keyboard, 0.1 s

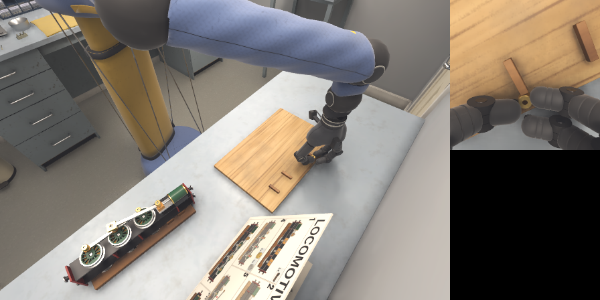R 273 618 430, 1 100 0, 96 -1 27, 4, tips 0 -15 158, 15 14 159, -15 8 158. Camera 633, -3 79 61, 100 3 0

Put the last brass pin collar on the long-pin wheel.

> d1 r3 x4
